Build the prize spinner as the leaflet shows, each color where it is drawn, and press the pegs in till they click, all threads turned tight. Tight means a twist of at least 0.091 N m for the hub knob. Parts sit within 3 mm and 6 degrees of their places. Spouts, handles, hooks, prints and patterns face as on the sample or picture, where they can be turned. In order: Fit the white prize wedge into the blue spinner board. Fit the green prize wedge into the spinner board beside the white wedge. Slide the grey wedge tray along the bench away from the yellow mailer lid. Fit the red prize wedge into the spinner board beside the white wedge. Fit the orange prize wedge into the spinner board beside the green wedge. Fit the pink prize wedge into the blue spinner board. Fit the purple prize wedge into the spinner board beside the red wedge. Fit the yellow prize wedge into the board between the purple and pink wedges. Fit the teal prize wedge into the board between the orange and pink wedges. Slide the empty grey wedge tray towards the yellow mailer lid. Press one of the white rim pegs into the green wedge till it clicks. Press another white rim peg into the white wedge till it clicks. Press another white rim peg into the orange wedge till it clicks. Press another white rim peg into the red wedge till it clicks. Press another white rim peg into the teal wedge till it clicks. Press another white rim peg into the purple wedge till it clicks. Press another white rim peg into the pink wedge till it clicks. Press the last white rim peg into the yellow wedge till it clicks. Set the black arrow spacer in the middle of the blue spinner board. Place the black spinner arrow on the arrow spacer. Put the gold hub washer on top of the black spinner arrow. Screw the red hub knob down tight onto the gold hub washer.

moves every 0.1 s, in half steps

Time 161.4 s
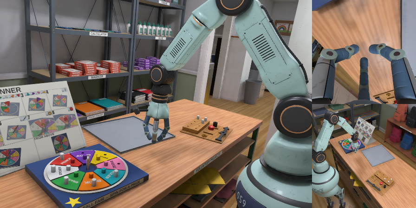C516 R510600485498600498507502600024t500480647i517510646m483510647e555472451

R558492591502498499500
R558494593
R559494595
R560496593501498498500
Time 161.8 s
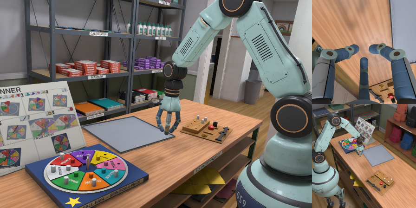C516 R523598506498600499506502600024t500480647i517510646m483510647e561472461

R558498591
R558498593502498499500
R560500593
R560502591
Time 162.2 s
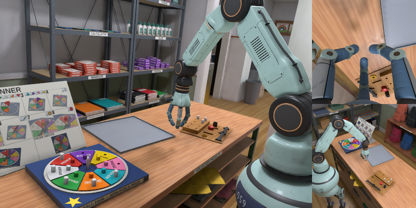C516 R536598526499600499505501600024t500480647i517510646m483510647e566474471

R558502591
R558502591502498499500
R559504589
R558506591
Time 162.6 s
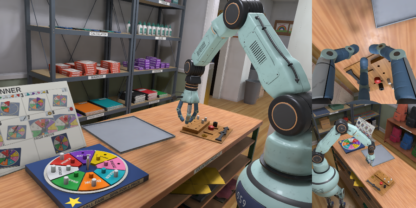C516 R549599545499600499504501600024t500480647i517510646m483510647e571479482

R560506593502498499500
R558508591
R558508591
R560510593500498500500
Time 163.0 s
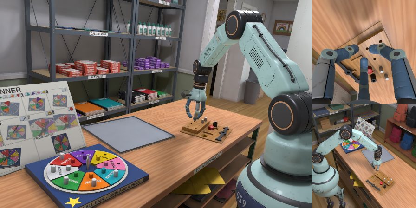C516 R562600565500600499503501600024t500480647i517510646m483510647e577488494

R560512593
R558512591502498499500
R556514586
R547518573
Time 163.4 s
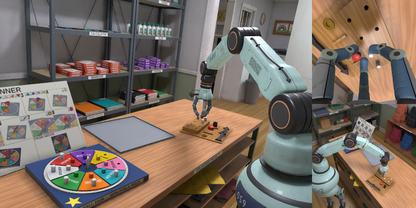C516 R574603584500600499502501600024t500480647i517510646m483510647e585501506

R534520554
R519518533
R510512516
hold
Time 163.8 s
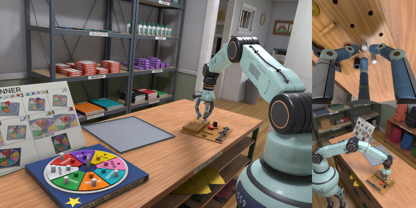C516 R578606591500600500502500600024t500480647i517510646m483510647e588510511

hold
hold
R498504499
R498508499
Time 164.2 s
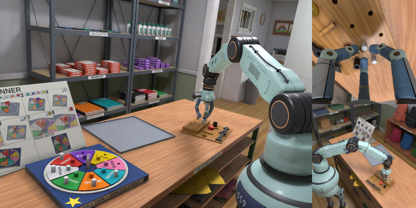C516 R578607590500600500502500600024t500480647i517510646m483510647e588510511

R499514502
R499518502
R500522500
R500520500t500505500i496498500m504497500
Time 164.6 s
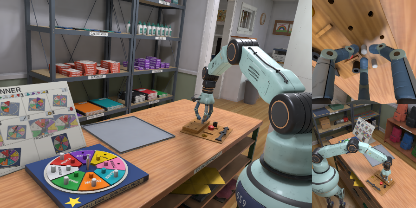C516 R578611591500600500502500600024t500480647i517510646m483510647e587512512

R500516500
R500510500t500505500i496498500m504497500
Rt500505500i496498500m505498500
Rt500505500i496498500m505498500
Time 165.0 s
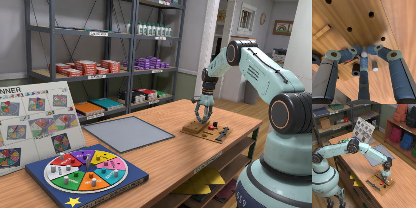C516 R578613591500600500502500600013t500486647i513508647m487507647e587513513

Rt500505500i496497500m505498500
Rt500503498i496497498m504497497
Rt500508495i489493493m511493493
R500502500t500513492i482490488m518489488
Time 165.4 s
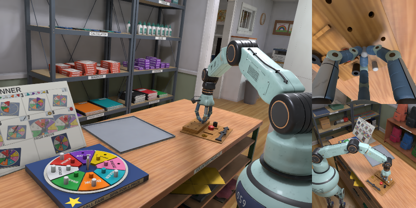C516 R578613591500600500502500600009t500488646i512506646m489506646e587513513

Rt500515492i481490488m518489488
hold
R500496500
R500490500
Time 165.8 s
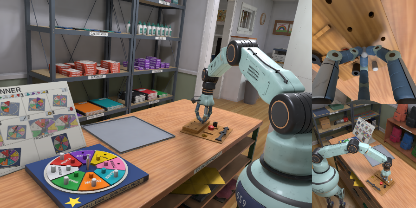C516 R578612591500600500502500600008t500488646i511506646m489506646e587513513

R500480500
R500468500
R492462493500498500500
R480464482
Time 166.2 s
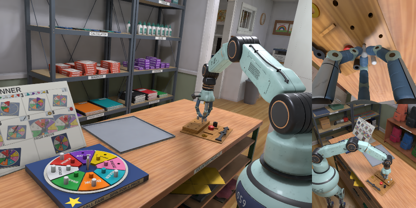C516 R577606589500600500501500600008t500488646i511506646m489506646e587509511

R462468468
R442474449
R427480436
R421484430500498500500
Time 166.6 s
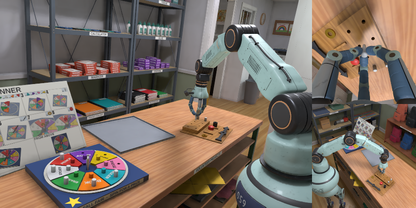C516 R563600578500600501501499600008t500488646i511506646m489506646e581499504

R417486427
R419486428
R417486427498498501500
R417488427
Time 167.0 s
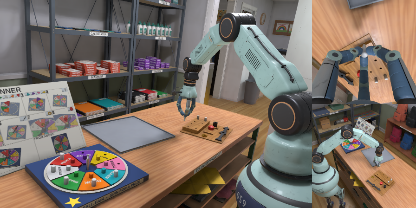C516 R546598562500600501499499600008t500488646i511506646m489506646e572491494

R416490427
R417492427
R419494428500498500500
R419494428
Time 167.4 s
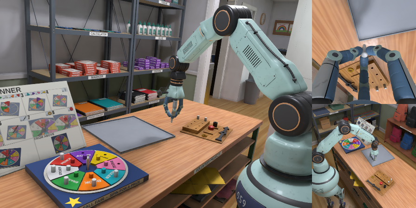C516 R528596546500600501498499600008t500488646i511506646m489506646e564486484

R417494427498498499500
R419496430498498501500
R417498429
R417498427499498502500
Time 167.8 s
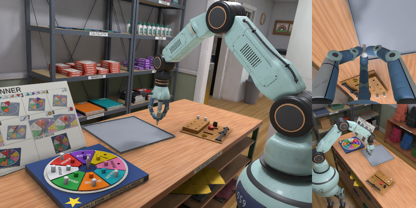C516 R510595531500600500497500600008t500488646i511506646m489506646e556484476

R417500427500498500500
R417500427
R417502427
R416504425499498502500
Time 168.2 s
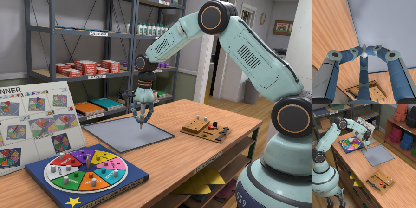C516 R492595515500600501496499600008t500488646i511506646m489506646e548486468

R417506427
R419506428498498501500
R417508427
R417508427500498500500
